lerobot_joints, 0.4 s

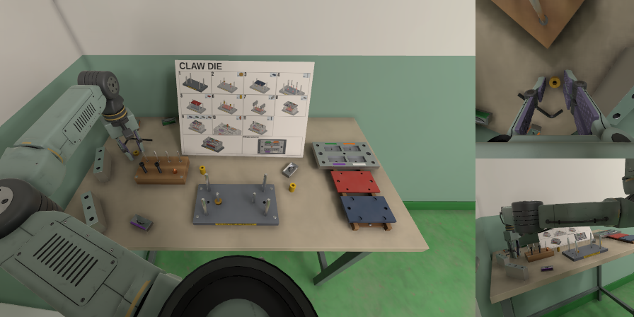R joints -73 93 89 74 88 92 139, 727 358 19, 0 1 -100, -64 77 0, 32. Torso joints 618. Base. Head 0 49. Camera 234 0 545, 66 0 -76, 0 -100 0
{"j1.pos": -72.6, "j2.pos": 92.7, "j3.pos": 89.2, "j4.pos": 74.4, "j5.pos": 88.0, "j6.pos": 91.6, "j7.pos": 138.8, "grip.pos": 27, "t1.pos": 618.1, "forward.pos": 0.0, "left.pos": 0.0, "turn_left.pos": 0.0, "pan.pos": 0.1, "tilt.pos": 49.1}

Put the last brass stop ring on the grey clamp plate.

{"j1.pos": -72.6, "j2.pos": 92.7, "j3.pos": 89.1, "j4.pos": 74.4, "j5.pos": 87.9, "j6.pos": 91.7, "j7.pos": 138.8, "grip.pos": 11, "t1.pos": 618.1, "forward.pos": 0.1, "left.pos": 0.0, "turn_left.pos": 0.0, "pan.pos": 0.1, "tilt.pos": 49.1}
